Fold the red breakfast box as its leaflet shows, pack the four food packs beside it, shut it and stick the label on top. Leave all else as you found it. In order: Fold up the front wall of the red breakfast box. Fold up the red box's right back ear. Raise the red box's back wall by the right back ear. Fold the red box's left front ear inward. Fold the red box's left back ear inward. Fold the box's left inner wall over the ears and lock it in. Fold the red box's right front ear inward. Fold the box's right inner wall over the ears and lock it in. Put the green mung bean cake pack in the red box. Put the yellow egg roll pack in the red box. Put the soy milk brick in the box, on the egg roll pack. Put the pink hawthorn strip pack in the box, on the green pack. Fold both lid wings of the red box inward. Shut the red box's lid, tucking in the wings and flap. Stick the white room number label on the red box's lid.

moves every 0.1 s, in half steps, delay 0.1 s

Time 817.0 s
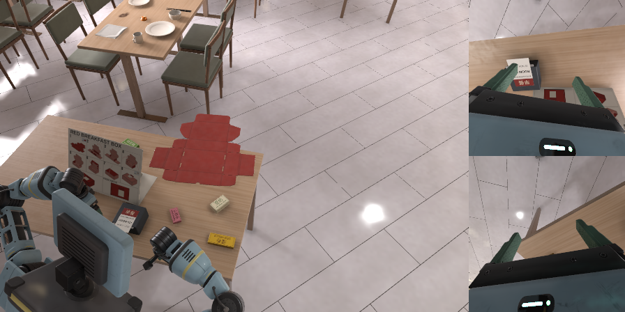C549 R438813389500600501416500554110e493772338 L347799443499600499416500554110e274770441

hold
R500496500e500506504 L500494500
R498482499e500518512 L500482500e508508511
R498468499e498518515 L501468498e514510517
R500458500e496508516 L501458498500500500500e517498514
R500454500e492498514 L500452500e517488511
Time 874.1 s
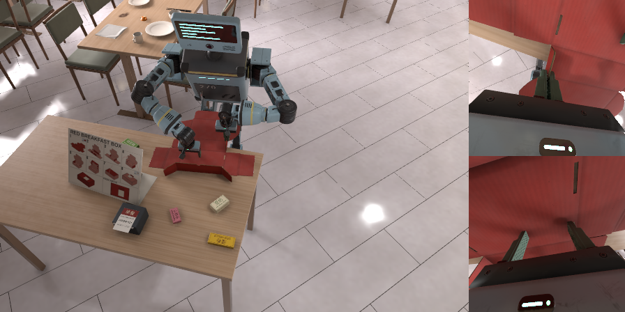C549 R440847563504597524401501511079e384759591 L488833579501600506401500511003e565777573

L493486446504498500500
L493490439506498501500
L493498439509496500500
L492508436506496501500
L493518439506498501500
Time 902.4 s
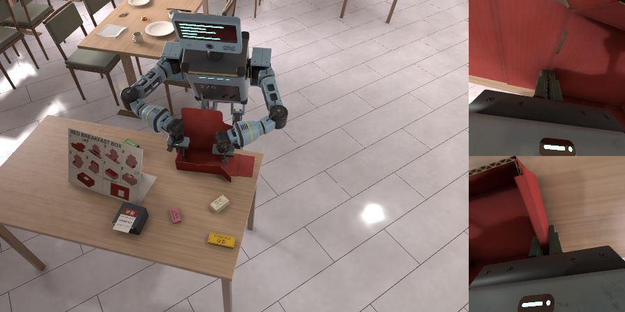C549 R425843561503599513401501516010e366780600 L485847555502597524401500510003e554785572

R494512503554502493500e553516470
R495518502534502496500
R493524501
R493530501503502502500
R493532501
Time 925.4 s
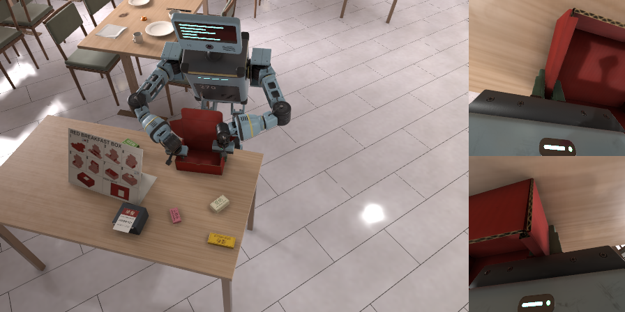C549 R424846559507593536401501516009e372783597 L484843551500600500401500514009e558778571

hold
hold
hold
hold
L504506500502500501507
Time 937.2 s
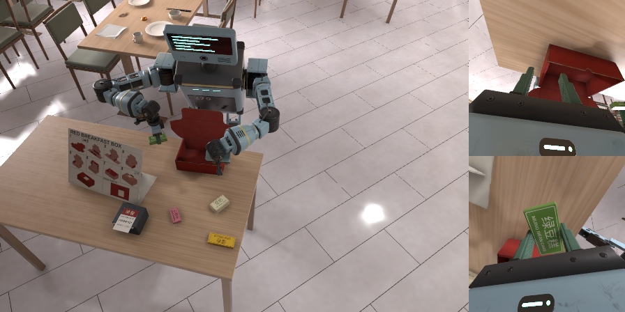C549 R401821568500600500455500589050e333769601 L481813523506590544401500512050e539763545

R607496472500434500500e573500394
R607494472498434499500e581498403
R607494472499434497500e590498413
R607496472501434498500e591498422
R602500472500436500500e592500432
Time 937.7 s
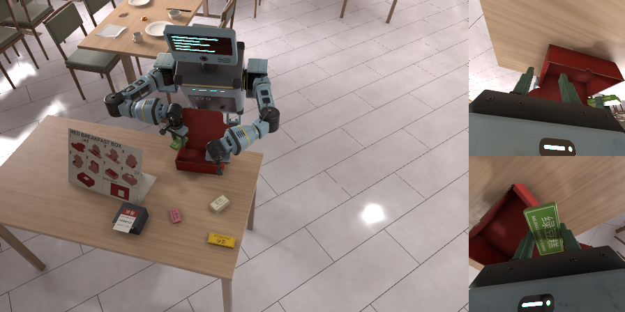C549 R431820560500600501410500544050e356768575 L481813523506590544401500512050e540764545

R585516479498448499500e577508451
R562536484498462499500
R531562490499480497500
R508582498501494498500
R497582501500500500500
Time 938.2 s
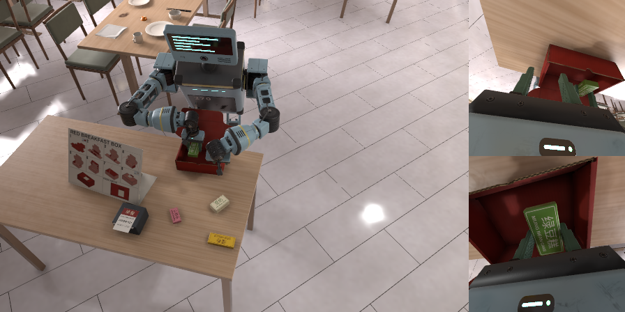C549 R445833557500600500401500515050e370776567 L481813523506590544401500512050e540764545

R497570501
R500552500
R500536500498500499515
R500518500
R497506501
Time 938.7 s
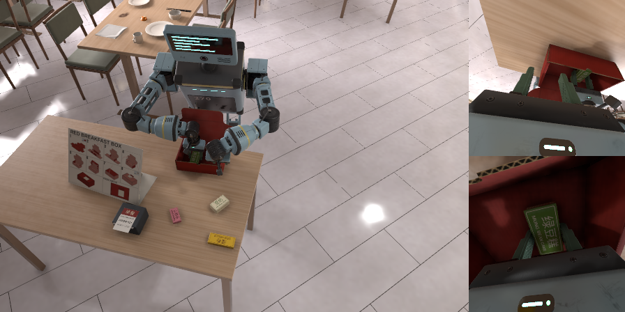C549 R445846557501600500401501515064e370783568 L481813523506590544401500512050e540764545

hold
hold
hold
R500472500 L524502511499488497500
R500440500e498460495 L551506524496472495503
R503412499 L578508536495458493500
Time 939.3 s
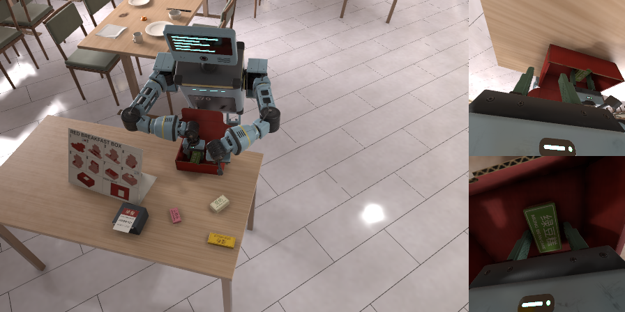C549 R444842556501600500401501515065e369779568 L485814524504590544400502506050e548764546

R500396500502502501500 L595510543496450491503e623498538
R487398499502504501500 L602510547494446490500e627496552
R470414497499508502503 L604510548494446490500e623498563
R435444494494516503500 L603510546494446490500e618496577
R405474491493524505500 L603510546494444490504
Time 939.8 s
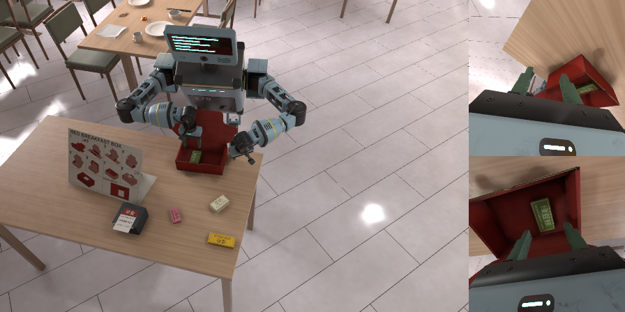C549 R437816556499600497402500522068e363766570 L514817538492593536412510454054e581764562

R388488488491528504500 L603508546494444490500
R382496490493530505505 L605514547495446488500
R381494487490530506500 L604510544495446488500
R383494488490530506500 L603510546497446489503
R382494490490530506500e437496580 L605510547499446490500
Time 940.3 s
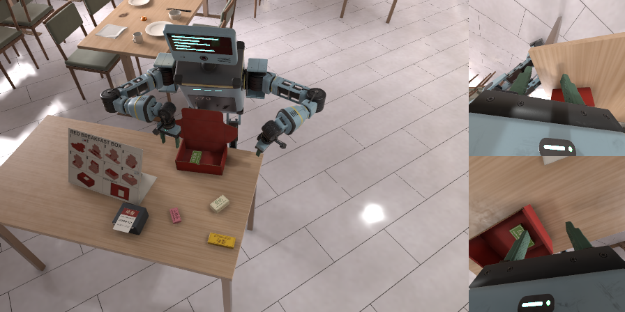C549 R405814553493599489413499549073e340765590 L543820550486596524449514415061e605766591

R384494491492528507504e445496579 L605510545499446490500
R404494492493524505500e462498564 L605510545499446490500
R430496493494518503500e473500549 L605510545499446493504
R463498496 L605512545499446493500
R489500499 L605512545500446491500e506514609
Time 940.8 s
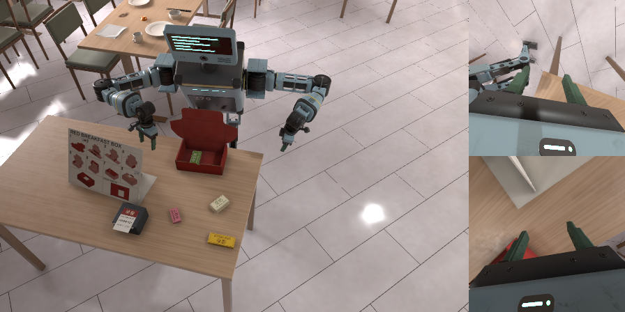C549 R383813551488598485423500564077e330765606 L569822562483597515495515401065e614769624

L605510545499446490500e498514602
L607510546499446490503e491514594
L607510546500446491500e487510582
L607512546500446491500e484506569
R500500500500502500500 L607512546500446491500e484506562
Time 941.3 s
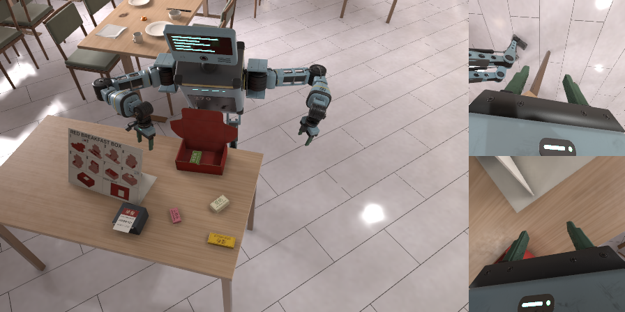C549 R383813551487598485423500564077e330765606 L601826575486599506551512415068e611773649

L606510548500446491504e484504550
L606510548502446492500e486502542
L606510548502446492500e489504528
L607510546502446492500
L608512549502446492503
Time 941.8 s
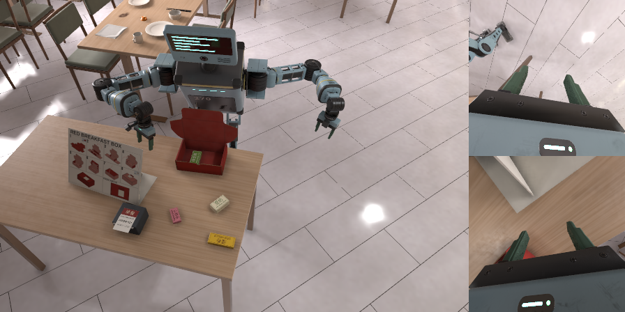C549 R383813551487598485424500565077e330766606 L627828587491600501585509447072e608774660

Re499500502 L608510549502446492500e497500505
L608510549502446492500e502504497
L607512546500446491500e503504490
Re500496500 L604512544500446491503
R500500500 L586506539501456494500
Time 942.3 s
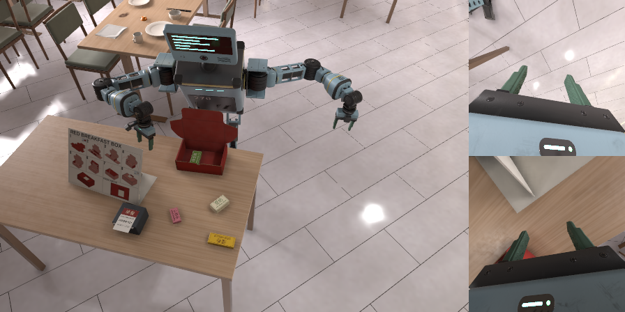C549 R383813551487598486424500565077e330765606 L660831602498600499600502503078e608774658

L565504527501468494500
L534504512502482497500
L511500501
hold
hold
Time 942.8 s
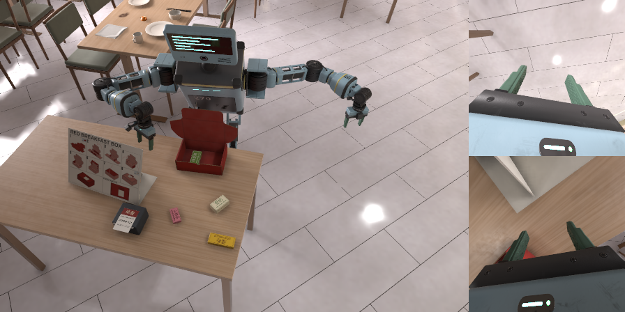C549 R383813551487598485424500565077e330765606 L669832606500600500598500518078e610773655

hold
B498501497
B496504492
B495507486
B493510480
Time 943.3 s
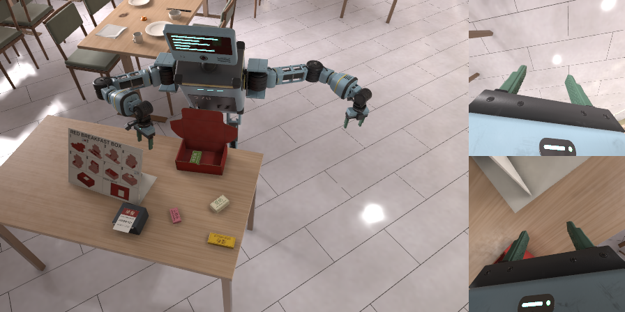C549 R382813554487598486425500567077e331765610 L669832603500600500599500516078e611773653

B490512474
B488515468
B486518463
B484520458
B482522453
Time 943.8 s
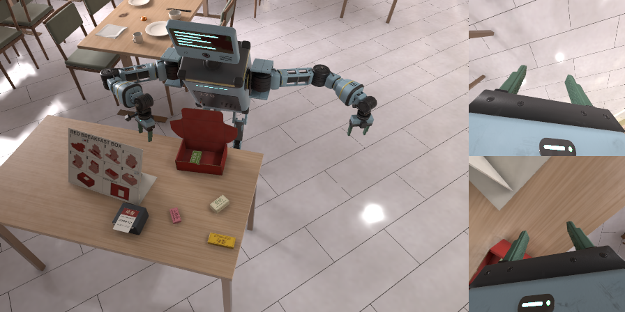C549 R380813574485598488436500577077e336765634 L671832580500600500600500501078e620773640

B481525448
B479528443
B478530439
B476531435
B475533432
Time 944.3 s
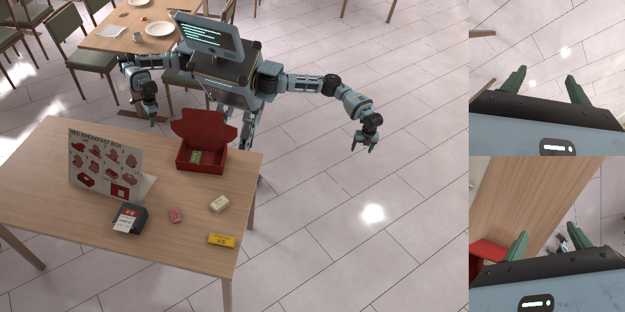C549 R382813606483598491455500589077e353765673 L666832545500600500598500478078e630773616

B474535428
B473536425
B473538423
B472539421
B471540419
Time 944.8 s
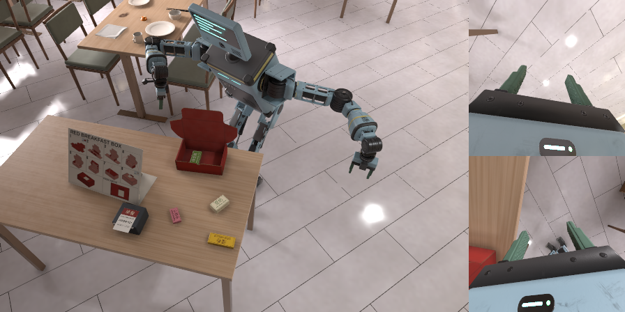C549 R394812641481598496480500598077e386765717 L652832508500600500588500453078e636773583

B470540417
B470541416
B470541416
B470542416
B471541416
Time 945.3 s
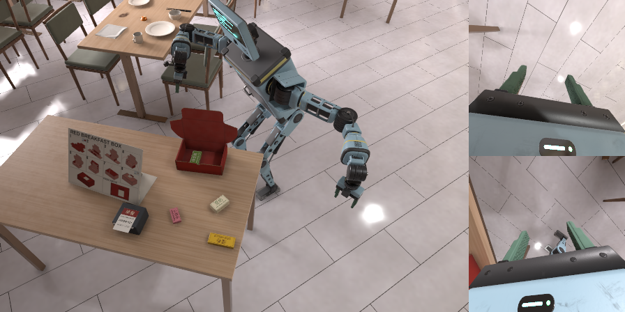C549 R419812678481598502512500599077e436765752 L622832469500600500569500428078e631773545

B471541416
B471540418
B471539420
B472539421
B472538423
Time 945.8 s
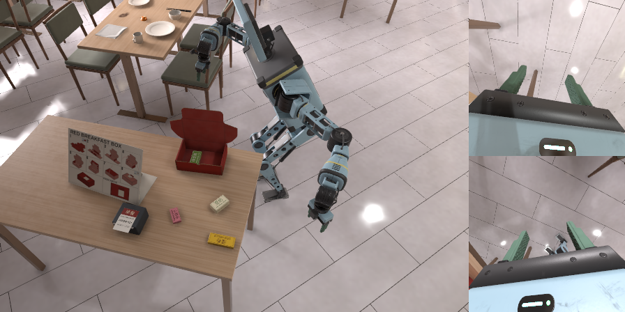C549 R458812705483598509545500589077e493765769 L578832441500600500540500409078e614773512

B473536426
B475534430
B476532433
B477530436
B478529440
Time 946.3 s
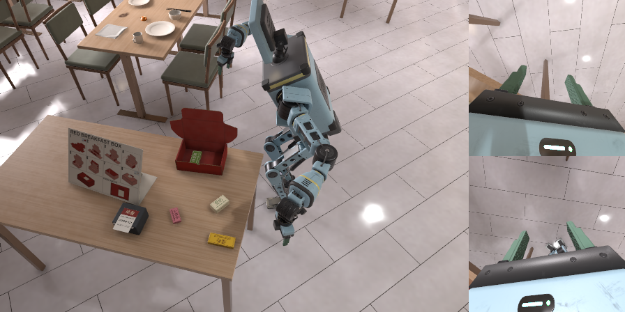C549 R489812716485598513565500576077e544765769 L543832431500600500518500402078e592773490

B480527445
B481524450
B483521455
B485519460
B487517465
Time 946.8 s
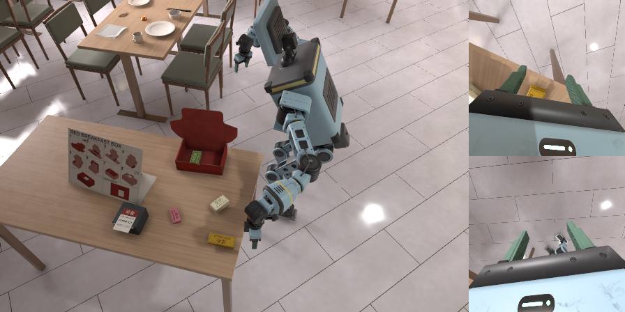C549 R517812719488598515579500562077e578765761 L513832429500600500498500400078e574773477

B489514470
B491511476
B493508482
B495506488
B497503493
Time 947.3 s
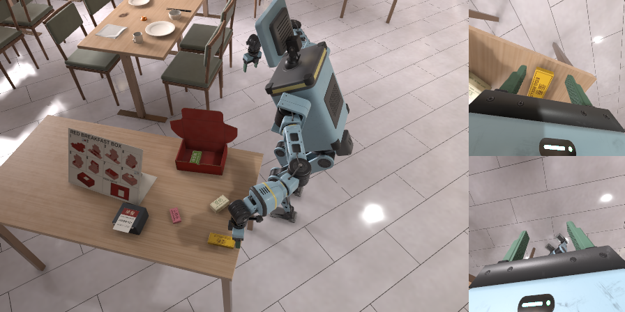C549 R527812719489598516583500556077e593765755 L502832429500600500490500400078e565773473

hold
hold
hold
hold
hold
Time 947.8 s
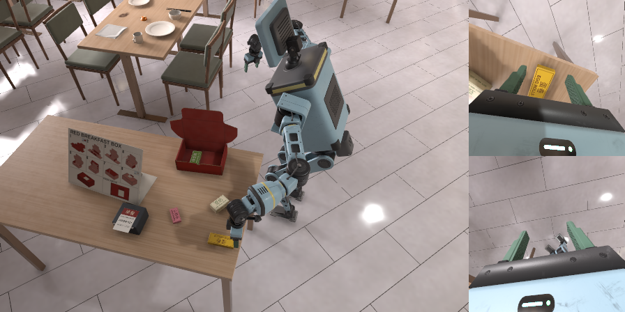C549 R527812719489598516583500555077e594765755 L501832430500600500490500400078e565773473

B498502495
B491509481
B484517466
B482520460
B485516468
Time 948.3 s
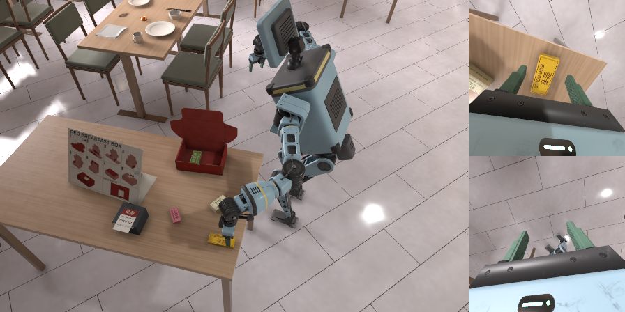C549 R540812717491598517588500548077e610765747 L489832431500600500482500402078e556773469

B493507485
hold
hold
hold
hold
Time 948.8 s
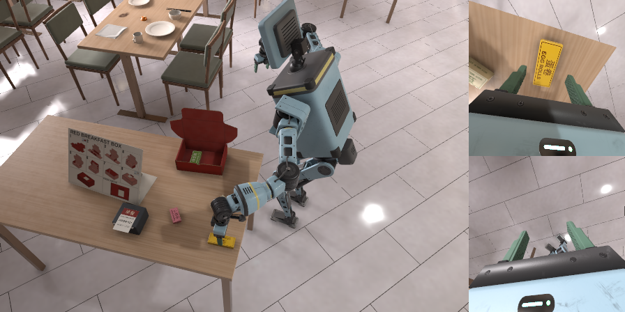C549 R543812717491598517589500546077e614765745 L486832432500600500479500402078e553773468

hold
hold
hold
hold
hold
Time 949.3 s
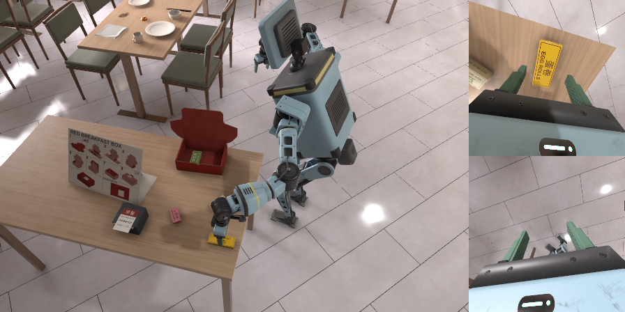C549 R544812717491598517589500546077e614765745 L486832432500600500479500402078e554773468

L494518503
L488538509500502500500
L488554509
L493560505500502500500
L496550503
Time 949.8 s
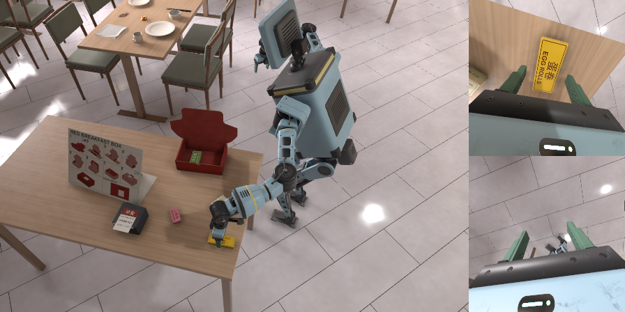C549 R543812717491598517589500546077e614765745 L483843433500600500478500402078e551775468

L499534502
L500518500
hold
hold
L500500500500500500465
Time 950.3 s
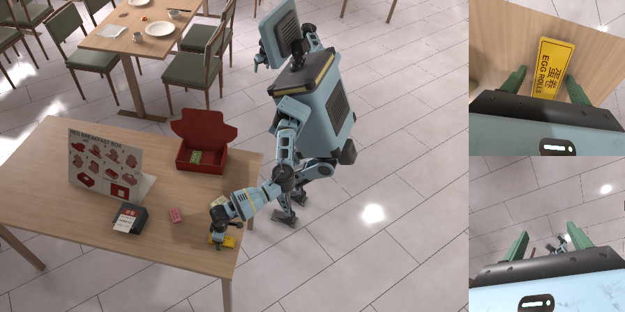C549 R544812717491598517589500546077e614765745 L483848433500600500478500403078e550776468

hold
hold
hold
hold
hold
L500496500500500500491
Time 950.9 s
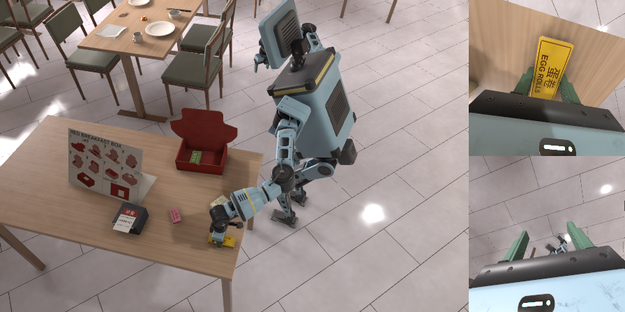C549 R544812717491598517589500546077e614765745 L483848433500600500478500403049e550776468

L500484500
L500468500
L502452501
L502444501e510492499
L500462500
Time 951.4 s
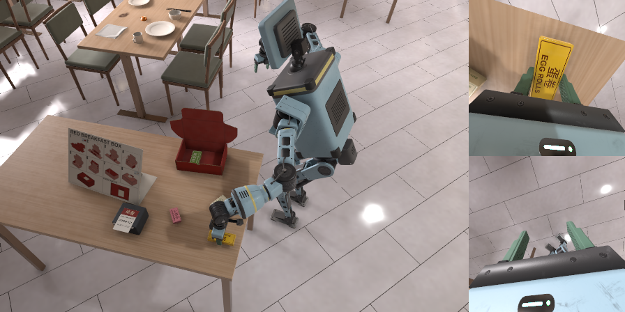C549 R544812717491598517589500546077e614765745 L483838434500600500478500403048e552774468

hold
hold
L500500500
L500494500
L500472500
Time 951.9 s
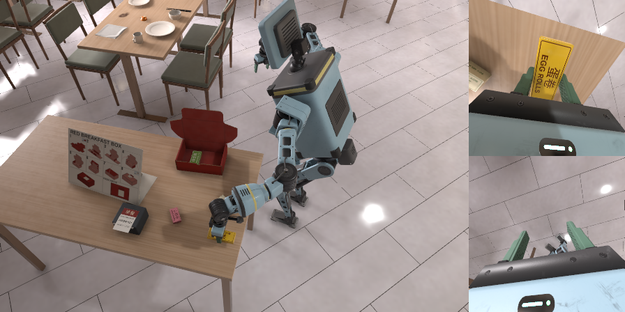C549 R544812717491598517589500546077e614765745 L483835434500600500478500403048e552774468

L499450506500502500500
L496446532500512500500
L490456563500522500500
L486474591500532500500
L483488609500540500500e512504500
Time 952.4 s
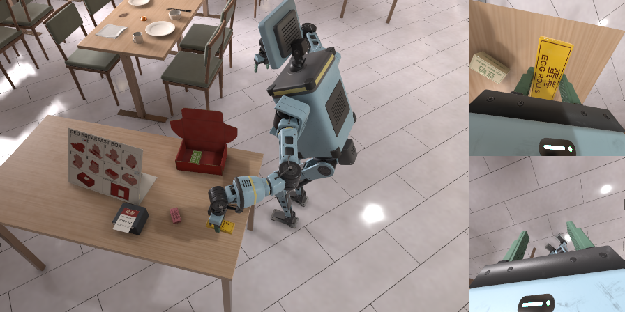C549 R544812717491598517589500546077e614765745 L481824446500600499463499407048e555770467

L483496617503542499500
L483496617503542499500
L483496617503542499500
L482496618502542501500e474502502
L481496617500542500500e464504503
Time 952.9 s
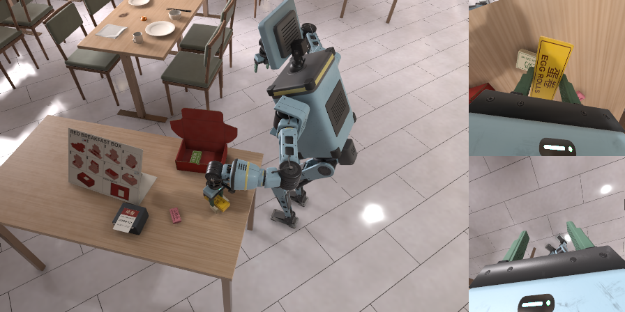C549 R544812717491598517589500546077e614765745 L477823478500600500429499429048e553771468

L481496617500542500500e454500504
L483498617503542499500e448498508
L483496617503542499500e442496509
L483496617500542500500e432496515
L482494616500540500500e425492520
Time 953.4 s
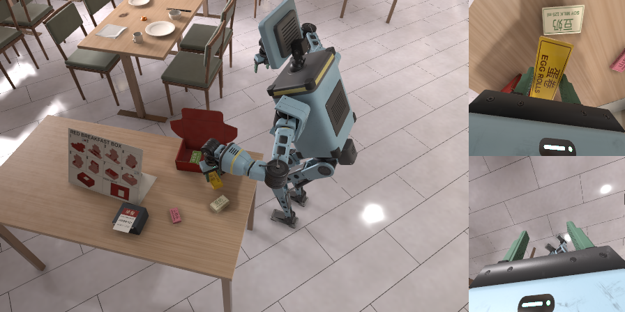C549 R544813717491598517589500546077e614764745 L471822513500600499406500466048e538770470

L482496616500540500500e420494524
L483496617502542501500e415496533
L483496617500542500500
L484498612500540500500
L486508600500536500500
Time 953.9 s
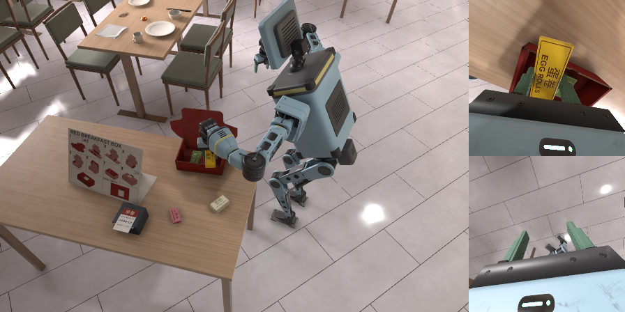C549 R544812717491598517589500546077e614765745 L467821542500600499400500501048e514768481

L488526583502530501500
L493556549502518501500
L497582517
L500586500
L499576497
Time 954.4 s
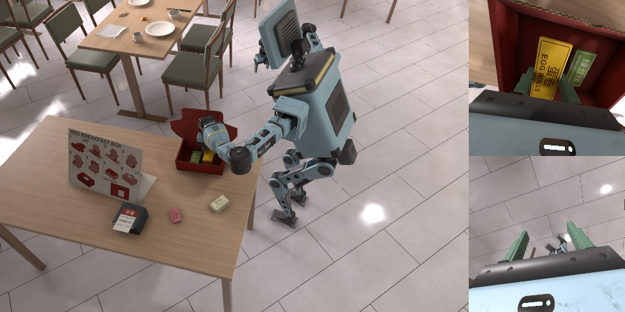C549 R544812717491598517589500546077e614765745 L465839553500600500401500516048e504771488

L499556497500500500500
L501538498500500500516
L500520500e496498503
Le496492503
hold
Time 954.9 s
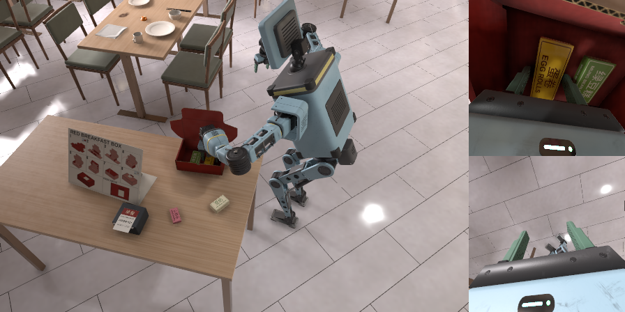C549 R544812717491598517589500546077e614765745 L465847553500600500401500516064e503771489

hold
hold
hold
L501472498
L500442500
L499412502
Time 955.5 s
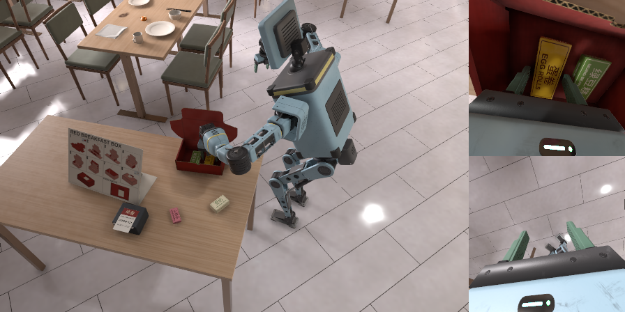C549 R544812717491598517589500546077e614765745 L465838553500600500401500516064e504770488

L501396498
L503402486500504500500
L506422469501508498503
L512462438501516498500
L516500409501524498500
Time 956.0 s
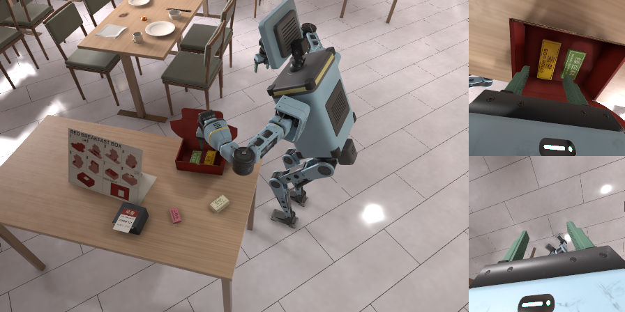C549 R543813717491598517589500546077e614765745 L467819543500600501403500525067e511768482

L519518392503530499500
L521524388502530501503
L522526386500530500500e590510461
L521524388500530500500e582512472
L521524388499530502500e578506479
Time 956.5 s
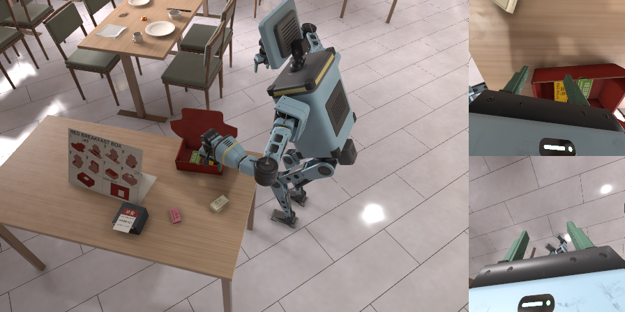C549 R544812717491598517589500546077e614765745 L473825515501600503413499549070e536770471

L522526386497530501504e571504484
L522526386497532501500e566504489
L520524390497530501500e557502493
L518520409497524501500e541498496
L514514434497518501500e529500498
